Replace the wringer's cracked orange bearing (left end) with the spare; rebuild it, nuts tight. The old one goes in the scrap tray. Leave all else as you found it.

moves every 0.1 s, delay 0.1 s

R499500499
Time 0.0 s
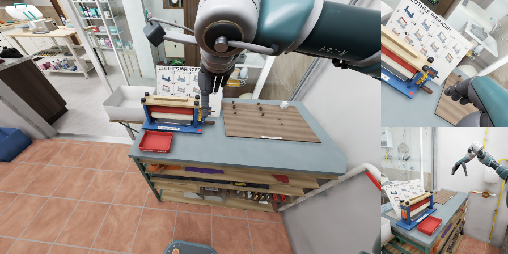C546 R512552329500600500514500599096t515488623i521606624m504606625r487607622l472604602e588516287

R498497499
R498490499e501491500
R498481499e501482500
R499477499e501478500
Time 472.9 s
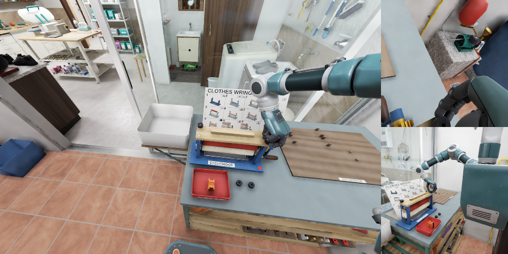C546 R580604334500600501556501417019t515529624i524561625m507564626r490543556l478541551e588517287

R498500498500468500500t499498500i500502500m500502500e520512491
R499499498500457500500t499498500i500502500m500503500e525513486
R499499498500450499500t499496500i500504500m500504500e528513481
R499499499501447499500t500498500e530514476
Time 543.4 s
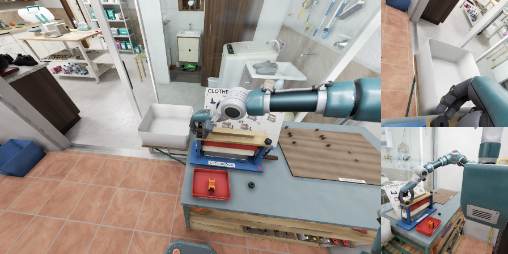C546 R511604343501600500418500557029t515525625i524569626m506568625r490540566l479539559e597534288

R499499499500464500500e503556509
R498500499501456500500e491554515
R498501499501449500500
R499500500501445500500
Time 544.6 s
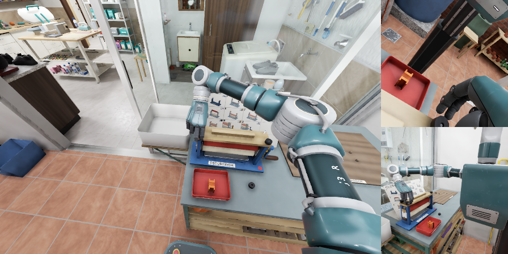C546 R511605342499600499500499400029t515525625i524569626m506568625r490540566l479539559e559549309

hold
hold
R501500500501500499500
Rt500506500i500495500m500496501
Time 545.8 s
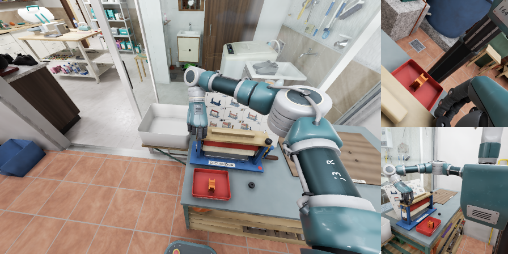C546 R512604343500600501499501400018t515531624i524562625m506565626r490540565l478539558e562548309

R499499499500545500500r500500497l501501497
R499499499500553501500r500500497e542500485
R499499499500556501500i498493498m499490497l500501498
R499499500501556501500m499490496r500500497l500500498
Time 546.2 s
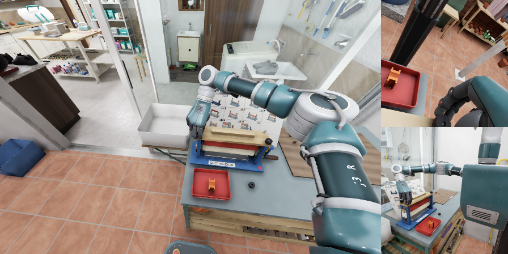C546 R512604343501600501438502422017t515532624i524563625m507565626r490540561l479540555e578548303

R499499500501556501500e545492473
R499499501501555501500t502513496r500501497l500501498
R499499501501554501500e531477474
R499498501501550502500
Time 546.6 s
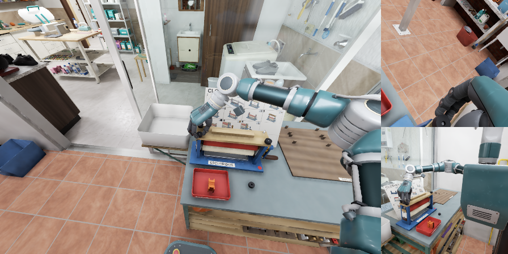C546 R511605343502600501401502489017t516532625i524563626m506565625r490541558l479541553e593543293

R499498501501542502500t500513496r499501499l500501499e510466483
R499499501501535501500e498458488
R499499501501531500500
R500499501501529499500r500501499l500500499
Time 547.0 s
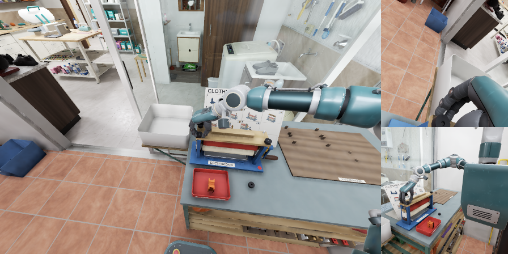C546 R511605343500600500411500545017t517532625i524563626m506564625r490542557l478542552e593527288

R500499501501527499500
R500499501501525499500e482472498
R500499500500525500500e496496500
R501500501500526500500e507515504
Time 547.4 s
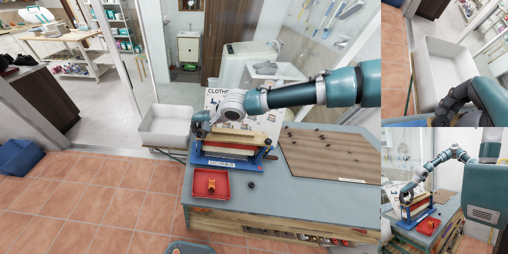C546 R511605343501600500434500575017t517531625i524562625m506564625r490542556l478542551e588516287

R501500501501535500500e508529510
R501500501501546499500e498530518
R501500501501554499500t498514496m499492497r500501500
R500500501500556499500
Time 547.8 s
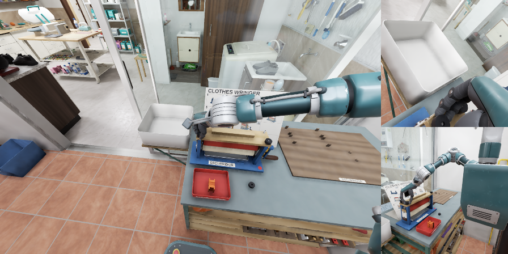C546 R511605343500600500482500598017t517531625i524563625m506564625r490542556l478542551e586525293

R501500501500557499500e455496524
R501500500500557499500
R502500500500557499500
R502501499500557499500e457508518
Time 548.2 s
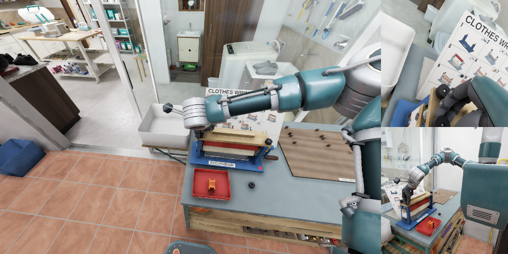C546 R511605344499600501559499581017t516530625i523561625m506563625r490543556l478542551e569526302

R502501498499557499500e458505514
R501500498499556499500
R501500498499556499500e471514510
R501501497499556500500t501517495i500496499m500494498e473509507
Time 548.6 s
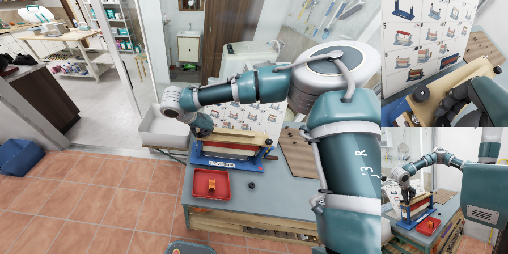C546 R512605344500600502599500514017t514530625i523561625m506563625r490543556l478542551e555529307

R501501497499546500500e475497502
R500501496499534500500e466475494
R500501497499526500500e457465489
R500501497499525500500e455469487
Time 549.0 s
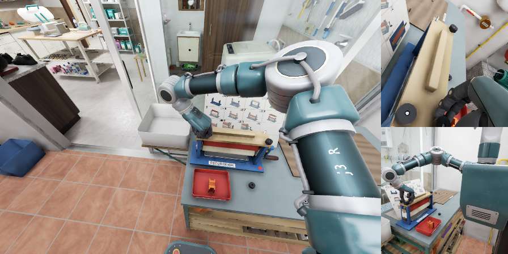C546 R512604343500600502590500456017t514530625i524560625m506563625r490543556l478542551e541521304

R500501498499521500500e462482490
R500501498500513500500
hold
hold
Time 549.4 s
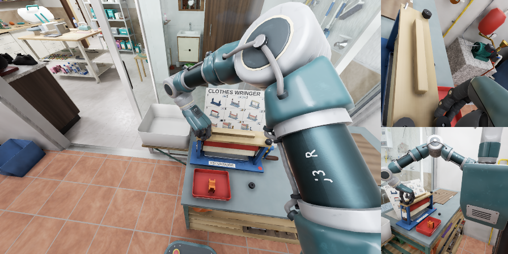C546 R512605343501600502576500435017t514530625i524561625m506563625r490543556l478542551e533516302

hold
R500500499500500500500
hold
R500500498t503516495i499495498m500493497
hold
R500500499
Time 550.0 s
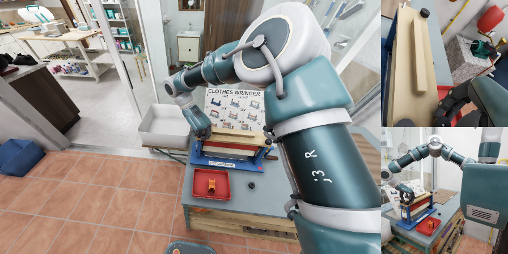C546 R512604343501600502576501435017t515530625i524561625m506563625r490543556l478542551e532516302

hold
hold
hold
R500500498500494500500t502513496e503502502
R500501497499486500500t501506499i499498499m500497499e508503502
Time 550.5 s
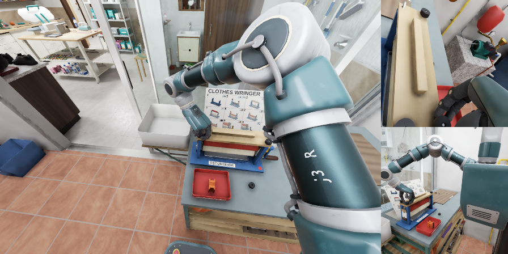C546 R512605344501600502578500437017t515531625i524561625m506564625r490543556l478542551e533516302

R500501497499476500500t499500500i500501500m500501500e515504503
R501501498500468500500t499499500i500501500m500502500e523506504
R501501498500457500500t499499499i500502500m500503500e533510506
R500501498500449499500t499499499i500502500m500503500e535508503
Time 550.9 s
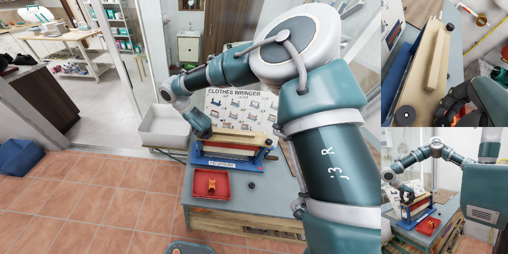C546 R512605343500600501597500477022t517527625i524562625m506565625r490543556l478542551e542518303

R499500498501446499500t498497499i500505500m500505500e538508501
R499499497501445500500m500503500r500500503l500499501e541509499
R499499498500445500500i500504500r500498506l501498505e547512497
R499499499500445500500r500499504l501498504
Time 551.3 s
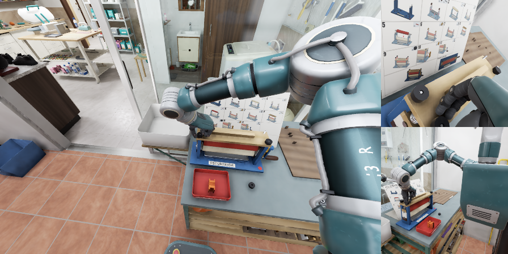C546 R512605343501600501586499552029t515524624i524567625m506569625r490543559l478541552e559521303

R499499500501446500500t500501500r500498506l501498504
R499499499501446499500l500499505
R499499498501445499500r500498503e546501479
R499499499500445500500r500500502
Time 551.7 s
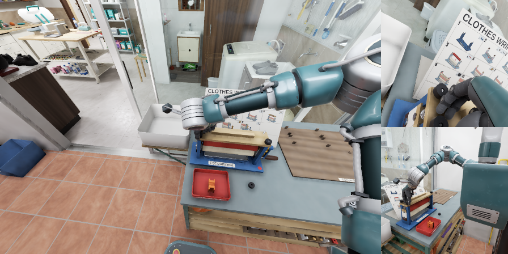C546 R512605343501600501525499597029t515525624i524568625m506569625r490540564l478539558e577521296

R499499499500447500500e542505477
R500500499500449500500r500500501
R499499500500456500500r500500501e524500483
R499499500500464501500
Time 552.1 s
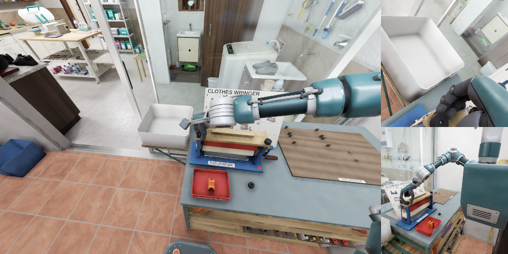C546 R512605343502600501455500589029t515525624i524568625m506569625r490540566l478539559e590523289

R498499500500469501500
R499499500500470501500
R499499501501470500500e515529500
R499499500501470500500e519547502
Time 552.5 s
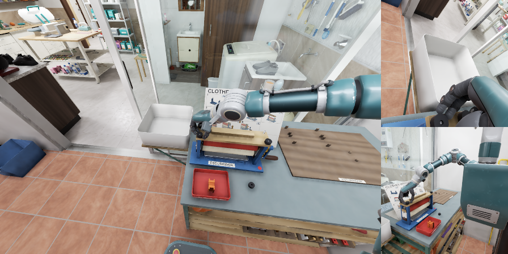C546 R511605344501600501421500562029t515525624i524568625m506569625r490540566l478539559e594527287

R500500499500469500500e516555504
R499499499500464500500e507559508
R499500499501457499500e494557514
R499501499501451499500
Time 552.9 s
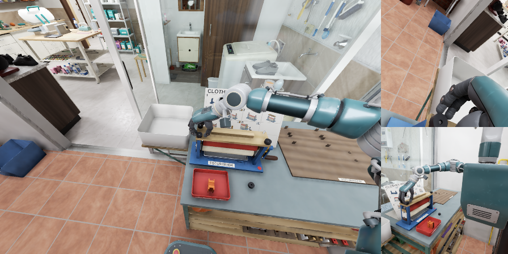C546 R511605343501600501401501515029t515525624i524568625m506569625r490540566l478539559e597550290

R498501499500447499500
R498499499500445499500
R498500499500445499500e456503528
R498500499500445499500e453493526
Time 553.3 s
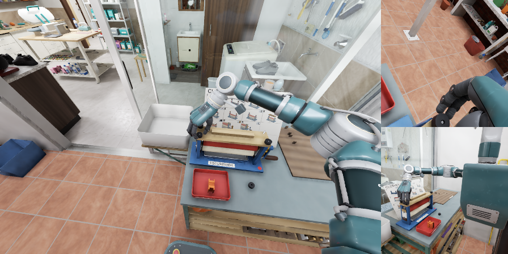C546 R511605343500600501418501443029t515525624i524569625m506569625r490540566l478539559e583557300

R499500499501445499500
R499500499501445498500e453493519
R499501499501445498500e454486515
R498499499501445498500e456475512
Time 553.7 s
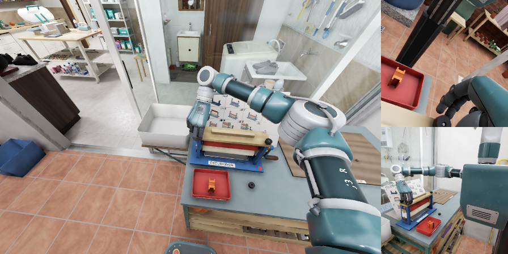C546 R511605343499600501482501402029t515525624i524569625m506569625r490540566l478539559e565553308

R499500499501445497500e461474508
R500499500502445497500e470477504
R500500500502445498500e479479501
R500499500501457499500
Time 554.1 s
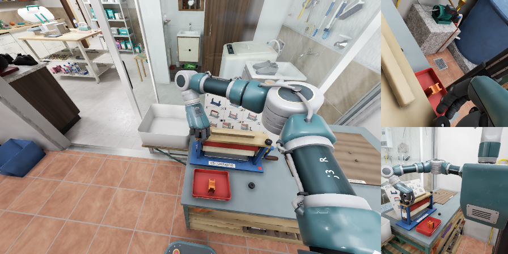C546 R512605343500600501557501418029t515525624i524569625m506569625r490540566l478539559e554544310

R500499499501477499500
hold
R500500500
R499500500500501499500
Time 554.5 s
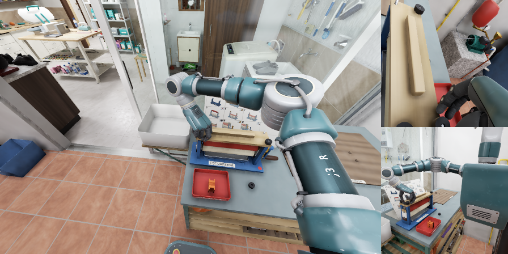C546 R512605343500600501572501431029t515525624i524569625m506569625r490540566l478539559e553542310

hold
hold
R499499498t500504500i500496500m500496500
R499499498500501500500
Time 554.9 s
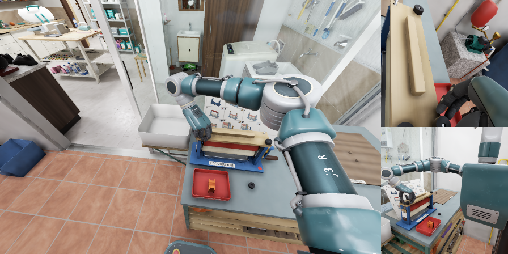C546 R512605343501600501572500430027t515526624i524568625m506568625r490540566l478539559e552542310

R498499498499502500500t500504500m500495500
R498500498499504501500t500499500i500496500m500495500
R498500498500507501500i500496500m500495500
R499500499500512500500m500495500
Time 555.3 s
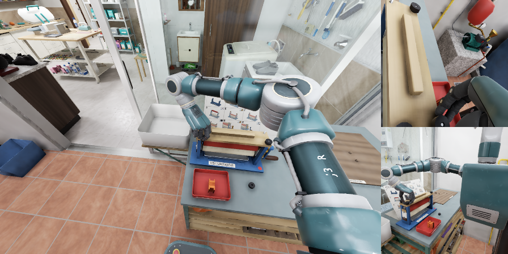C546 R511605343500600500567500426021t515526624i524563625m506562625r490540566l478539559e553543310

R499499499500521500500t500504499i499499499m500499499e500504501
R499500499500530500500t501513497i499496498m500496497r500500498l501501498
R499499500500541500500t502520495i498493498m500492496r500500497e511506499
R499499499499548500500t502516496i499494498m500492497l501501497
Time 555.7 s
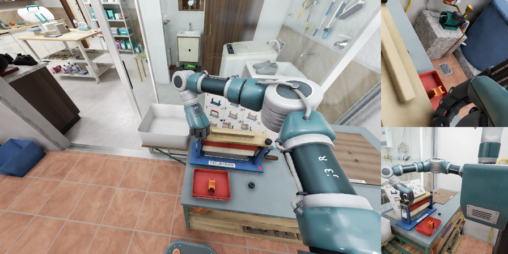C546 R511605343500600501532500405018t514529624i524562625m506562625r490540564l479539558e555545310

R500499499499540500500t503516496i499492498m500491497r500500497
R500499498500527500500t503517495i499491497m499490496r500500497l500500498e515502497
R499499498500520500500t503520494i498490497m499488495l500500498
R499499499500519500500i498491497r500500497l500500498
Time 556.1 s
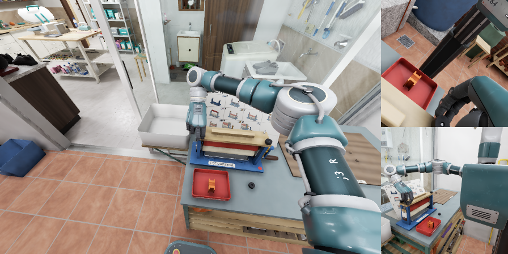C546 R511605343501600500487500401018t514529624i524562625m506562625r490540561l479540555e562546308

R499499499500518500500t504522493i498490497m500488495l500501498
R499499499501520500500t503515496i499492498m500491497r500501497l500501498
R500499499501533500500t503517495i499491498m500490496r500501497l500501498e527498491
R500499499500546501500t502515496i499492498m499491496l500501498
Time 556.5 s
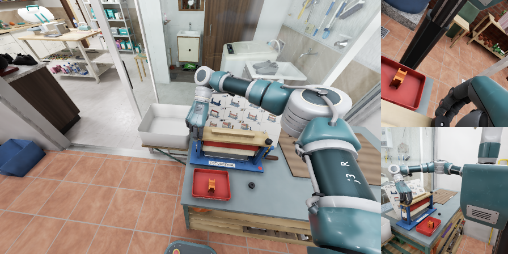C546 R511605343501600501455501411018t515529624i524562625m506562625r490541558l478541553e570546306

R500499499500554501500t502518495i499491497m499490496r499501498l500501498e545494479
R500499499500556501500t503520494i498490497m499489495
R500498499500556500500t503522493i498489496m500488495r499501499e542487473
R500498500500555500500r500501499e534478473
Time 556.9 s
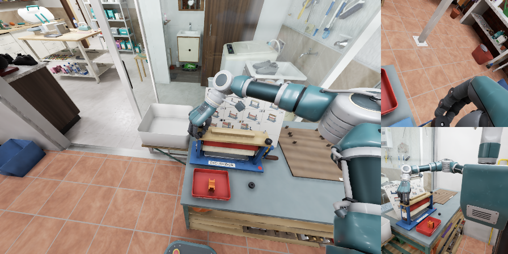C546 R511605343501600500405501469017t515530624i524562625m506562626r490542556l478542551e588543297

R499499499500552500500m500487494
R499499499501550500500e512461479
R499499499501543501500
R499499499501536500500e483447490
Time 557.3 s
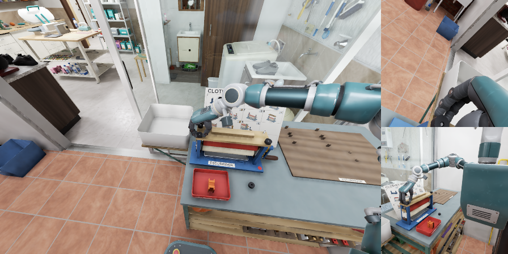C546 R511605343500600500407500537017t515529624i524562625m507562626r490543556l478542551e593528289

R498499499500531500500t503521493r500501500
R498500498500529499500i498490496m499488494
R499499498500524500500t503519494i499491497m499490495e448446494
R499499498500518499500t503521493i498490497m499489495e469472496
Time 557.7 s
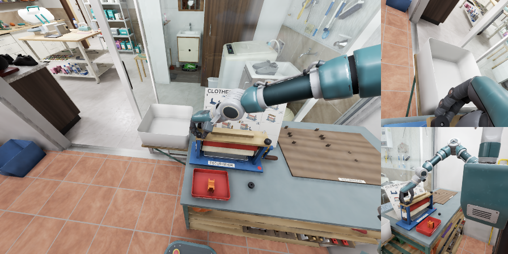C546 R511605343500600500430500571017t515529624i524561625m507562625r490543556l478542551e575503286

R500500497500515500500t503519494i499491497e497498499
R500500498500515500500t503522493i498490497m499487495e513512502
R499500498500520500500e524525506
R499499498500527500500i498489496m499487494e526534510
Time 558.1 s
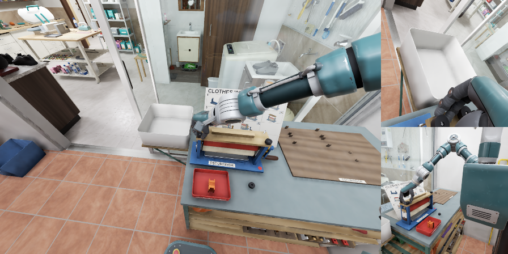C546 R511605343500600500448500585017t515530624i524562625m506562626r490543556l478542551e578506286

R499499499500531500500e520536513
R499500499500531500500
R499500499500531500500
R498500498499531499500t503516495i498492497m500490496
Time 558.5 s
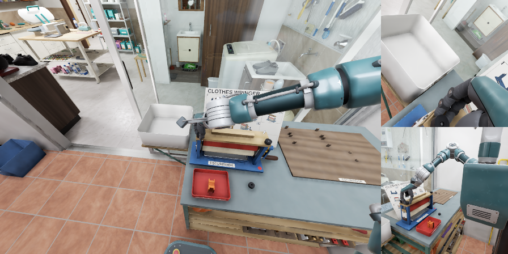C546 R511605343500600501489499599017t515530624i524562625m506562625r490543556l478542551e581515291

R499500498499531499500t502515495m500491496
R499500498499530500500t503517495m499489496
R499500498500530500500t503519494i498490497m499488495e474499511
R499500498500531500500t502517495i498491498m499489496
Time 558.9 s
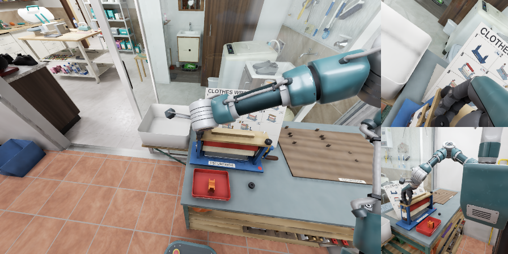C546 R511605343500600501531500595018t515529624i524562625m506562625r490543556l478542551e571515295

R499500499500531499500m500490496e480512514
R499500499499530500500t502516495i498492497e490527517
R499500498499530500500t503518495i499491497m500488495e490526516
R500500498499531500500t505520493i498491496m499487494
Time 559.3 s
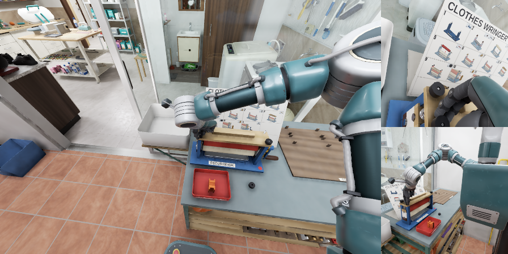C546 R511605343500600501569500573017t513529624i524561625m507562626r490543556l478542551e565522301

R499500498499531499500t505522493i498491497
R499500497500530499500t506522493m499486494
R499500497500530500500t507522493e481507507
R500500498499530500500e480503505
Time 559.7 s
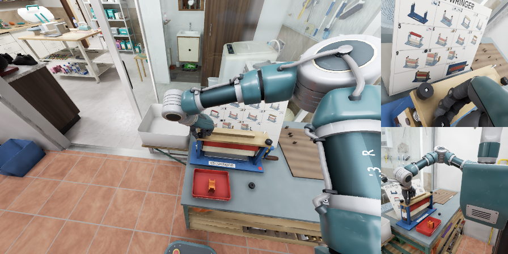C546 R511605343500600501593499537016t511530624i524560625m507563626r490543556l478542551e558525304

R500500498499525500500t510521493m499486493
R499499498500498500500
hold
R500499498t512521493i498491497
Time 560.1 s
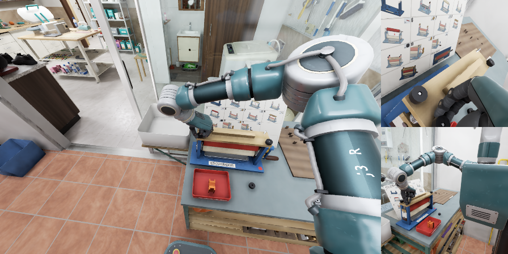C546 R511605343500600501596499529016t512530624i524561625m507562625r490543556l478542551e555525305

hold
hold
R499499499500494500500t509518494i497492497m499488495
R499499499500487500500t504508498i499497499m499495498
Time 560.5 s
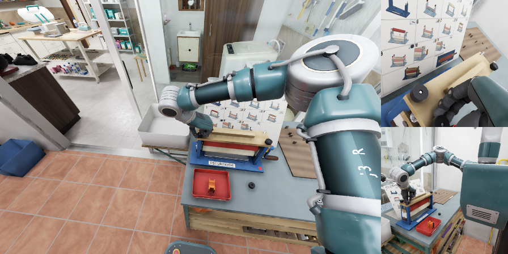C546 R511605343500600500595500532016t513530624i525561625m506562625r490543556l478542551e556525305

R499499499501477500500t499500500i500501500m500501500
R499499499501468500500t499499500
R499499500500458500500t499499500i500501500m501502500
R500500500500451500500t499498500i500501500m500502500e536494486
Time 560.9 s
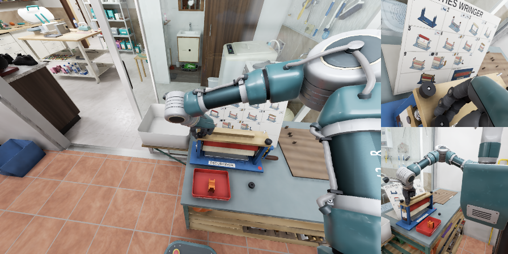C546 R511605343500600500572499569021t513528624i525563625m506564626r490543556l478542551e564523302

R500500499501448500500t499496500i500504500m500505500
R499499498501448500500t501496500i499505500r500499502l500499501e544500480
R499499499500448500500t502498500r500498506l501498505
R499498499500448500500r500498504l500498504e541504477
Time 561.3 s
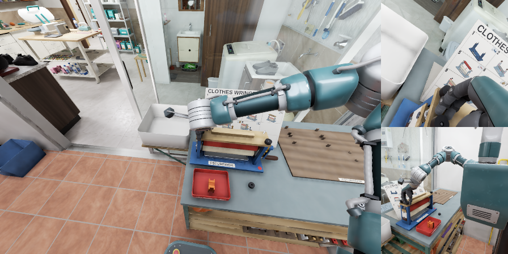C546 R511605343501600500507500600029t513524624i524567625m506569626r490542558l478541552e581522295

R499499499501452501500t502501500r500498507l501498506
R498499499501456501500e522498483
R499500500500460500500r500499505l501500504
R498498501500465500500r500500502l500500502e508496492
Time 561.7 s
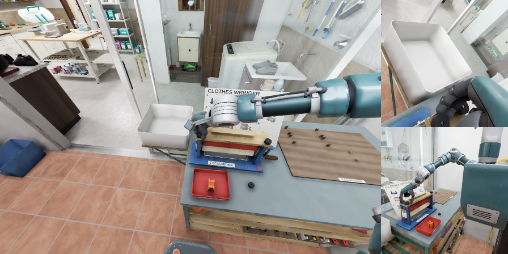C546 R511605343501600500445501584029t515525624i524568625m506569626r490540565l479539558e590522288

R498499501501469501500
R499498501501470501500e517531500
R500499500500468501500e522554503
R500500499500465500500e517565506
